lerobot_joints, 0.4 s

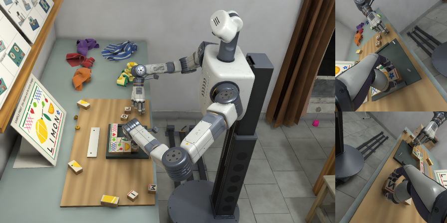R joints 8 49 -17 106 84 -82 -68, 404 -260 831, 0 0 -100, -2 100 0, 34, tips 15 23 124, 24 71 126, 6 73 125, -10 40 66, -21 39 60. L joints 67 47 -89 109 90 -48 -35, 442 85 875, 0 1 -100, -3 100 1, 31, tips 15 -23 124, 24 -69 125, 6 -70 125, -10 -42 58, -22 -41 52. Torso joints 728. Base. Camera 471 1316 2029, -11 -79 -61, -99 8 7
{"right_j1.pos": 8.4, "right_j2.pos": 49.0, "right_j3.pos": -17.2, "right_j4.pos": 106.1, "right_j5.pos": 84.0, "right_j6.pos": -81.7, "right_j7.pos": -68.4, "right_grip.pos": 36, "right_thumb_x.pos": 15.3, "right_thumb_y.pos": 22.8, "right_thumb_z.pos": 124.5, "right_index_x.pos": 23.8, "right_index_y.pos": 71.4, "right_index_z.pos": 125.9, "right_middle_x.pos": 6.3, "right_middle_y.pos": 72.6, "right_middle_z.pos": 125.0, "right_ring_x.pos": -10.0, "right_ring_y.pos": 40.3, "right_ring_z.pos": 66.3, "right_little_x.pos": -21.3, "right_little_y.pos": 39.2, "right_little_z.pos": 60.0, "left_j1.pos": 67.2, "left_j2.pos": 47.1, "left_j3.pos": -89.4, "left_j4.pos": 108.6, "left_j5.pos": 90.3, "left_j6.pos": -47.9, "left_j7.pos": -34.6, "left_grip.pos": 33, "left_thumb_x.pos": 14.8, "left_thumb_y.pos": -23.2, "left_thumb_z.pos": 124.3, "left_index_x.pos": 23.5, "left_index_y.pos": -69.3, "left_index_z.pos": 125.5, "left_middle_x.pos": 6.1, "left_middle_y.pos": -70.0, "left_middle_z.pos": 124.9, "left_ring_x.pos": -10.4, "left_ring_y.pos": -42.2, "left_ring_z.pos": 57.8, "left_little_x.pos": -21.8, "left_little_y.pos": -40.9, "left_little_z.pos": 52.2, "t1.pos": 728.1, "forward.pos": 0.0, "left.pos": 0.0, "turn_left.pos": 0.0}

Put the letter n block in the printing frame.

{"right_j1.pos": 8.3, "right_j2.pos": 49.0, "right_j3.pos": -17.2, "right_j4.pos": 106.0, "right_j5.pos": 83.9, "right_j6.pos": -81.5, "right_j7.pos": -68.7, "right_grip.pos": 15, "right_thumb_x.pos": 18.1, "right_thumb_y.pos": 54.4, "right_thumb_z.pos": 113.4, "right_index_x.pos": 21.7, "right_index_y.pos": 54.9, "right_index_z.pos": 120.8, "right_middle_x.pos": 5.3, "right_middle_y.pos": 57.2, "right_middle_z.pos": 119.5, "right_ring_x.pos": -10.0, "right_ring_y.pos": 40.4, "right_ring_z.pos": 63.3, "right_little_x.pos": -20.9, "right_little_y.pos": 39.2, "right_little_z.pos": 56.4, "left_j1.pos": 65.1, "left_j2.pos": 46.6, "left_j3.pos": -89.8, "left_j4.pos": 106.6, "left_j5.pos": 89.8, "left_j6.pos": -46.5, "left_j7.pos": -36.7, "left_grip.pos": 17, "left_thumb_x.pos": 15.9, "left_thumb_y.pos": -36.6, "left_thumb_z.pos": 121.4, "left_index_x.pos": 22.5, "left_index_y.pos": -61.3, "left_index_z.pos": 123.5, "left_middle_x.pos": 6.1, "left_middle_y.pos": -64.6, "left_middle_z.pos": 123.4, "left_ring_x.pos": -10.4, "left_ring_y.pos": -42.9, "left_ring_z.pos": 55.9, "left_little_x.pos": -21.7, "left_little_y.pos": -41.9, "left_little_z.pos": 51.5, "t1.pos": 728.2, "forward.pos": 0.0, "left.pos": 0.1, "turn_left.pos": 0.0}
